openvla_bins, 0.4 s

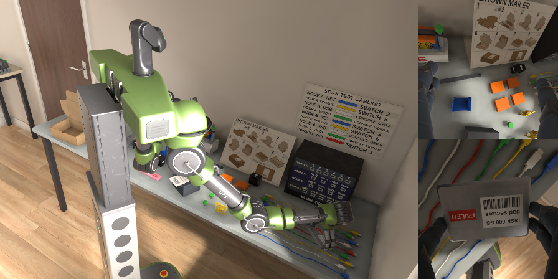R 486 424 1330, 1 83 55, 22 54 -81, 105, tips 0 -63 146, 12 59 147, -12 59 147. L -32 -96 1664, 63 45 63, 62 19 -76, 126, tips 0 75 146, 12 -73 147, -12 -74 147. Base. Camera 1143, 7 -84 -54

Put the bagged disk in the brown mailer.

130 101 112 128 128 128 183 128 128 128 128 128 128 128 128 128 130 101 111 128 128 128 255 128 128 128 128 128 128 128 128 128 128 128 128
